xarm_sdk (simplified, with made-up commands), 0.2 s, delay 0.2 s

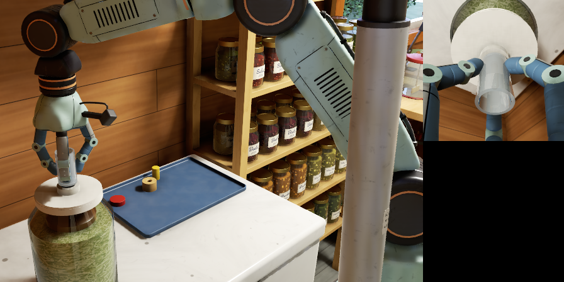R 457 332 1135, 0 0 -100, 0 100 0, 26, tips 0 -20 144, 19 12 145, -17 11 144. Base. Camera -279 697 1562, 64 -64 -42, -70 -72 3
arm.set_servo_cartesian([457.5, 331.6, 1135.5, 179.7, 0.2, -179.9])
arm.set_gripper_position(155)
arm.move_thumb(0.0, -20.4, 144.1)
arm.move_index(18.8, 11.8, 144.8)
arm.move_middle(-17.1, 11.0, 144.1)
base.move(0.0, 0.0, 0.0)

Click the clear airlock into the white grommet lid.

arm.set_servo_cartesian([458.2, 331.0, 1136.7, 179.7, 0.3, -180.0])
arm.set_gripper_position(156)
arm.move_thumb(0.0, -22.6, 144.3)
arm.move_index(20.0, 12.8, 145.1)
arm.move_middle(-18.2, 12.0, 144.4)
base.move(-0.1, 0.2, 0.0)
